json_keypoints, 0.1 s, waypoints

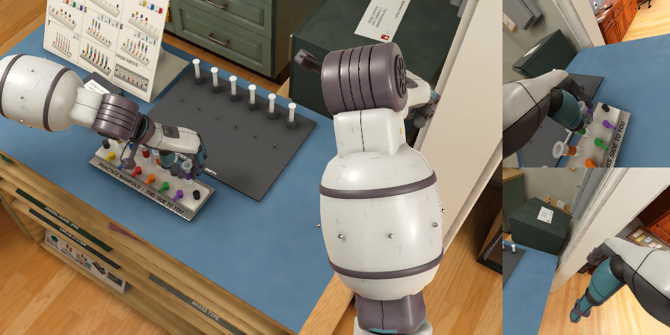R 791 -155 492, 0 0 -100, 100 0 0, 119, tips 21 -14 152, 30 130 154, 6 130 155. L 645 250 88, 2 -2 -100, -92 38 -3, 6, tips 22 -44 152, 34 -72 154, 9 -69 154. Base. Camera 285 -440 1189, 36 44 -82, 76 -65 -2
{"right": {"points": [790.7, -155.0, 612.0, 721.6, -155.2, 491.8, 860.6, -155.3, 492.2], "thumb": [21.3, -13.6, 151.9], "index": [30.0, 129.6, 153.6], "middle": [5.7, 130.3, 154.5]}, "left": {"points": [642.7, 252.7, 208.4, 633.0, 255.1, 88.1, 656.7, 245.2, 88.8], "thumb": [21.9, -44.2, 152.3], "index": [34.3, -72.0, 154.4], "middle": [8.5, -68.6, 154.0]}, "base": [0.0, 0.0, 0.000]}

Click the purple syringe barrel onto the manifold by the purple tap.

{"right": {"points": [791.9, -154.9, 612.0, 722.4, -154.9, 491.9, 861.4, -154.9, 492.0], "thumb": [21.2, -13.5, 151.9], "index": [30.0, 129.5, 153.6], "middle": [5.7, 130.2, 154.5]}, "left": {"points": [642.7, 254.3, 196.4, 634.5, 255.6, 76.3, 653.0, 248.0, 76.6], "thumb": [23.9, -66.2, 144.3], "index": [31.2, -59.0, 149.4], "middle": [8.5, -59.6, 150.0]}, "base": [0.2, 0.1, 0.000]}
